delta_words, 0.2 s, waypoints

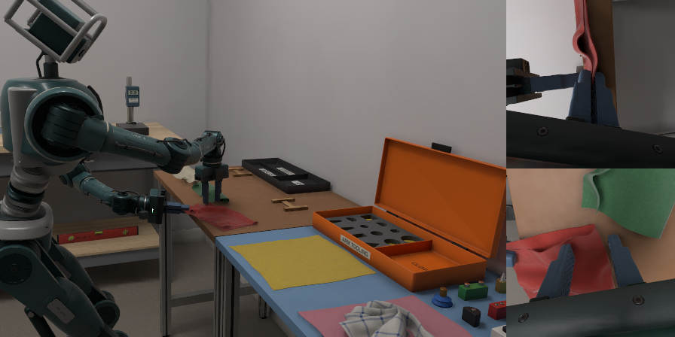R -128 500 1673, 0 100 1, 77 -1 64, 39. L -211 521 1617, 98 11 14, -14 95 28, 3. Base. Camera 526, 1 23 97, 100 -3 0

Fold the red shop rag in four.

R down 3 away 1 tipaway 0 L down 3 away 1 tipleft 1 close 2 B500500500
